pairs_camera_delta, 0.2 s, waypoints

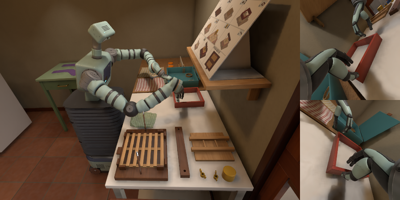R 202 -6 1075, 12 79 60, 49 -58 65, 29, tips 13 19 105, 18 61 105, 3 61 105. L 166 -101 1230, 37 86 35, -77 7 64, 30, tips 13 -18 105, 18 -60 105, 4 -61 106. Base. Camera 1455, -8 -83 -55

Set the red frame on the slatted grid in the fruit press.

R: position x=+3 y=+19 z=+14 grip=+1 thumb thumb_x=+0 thumb_y=+0 thumb_z=+0 index index_x=+0 index_y=+0 index_z=+1 middle middle_x=+0 middle_y=+1 middle_z=+0 | L: position x=+10 y=+20 z=+9 grip=+1 thumb thumb_x=+0 thumb_y=+0 thumb_z=+0 | base forward=+0 left=+0 turn_left=+0.0
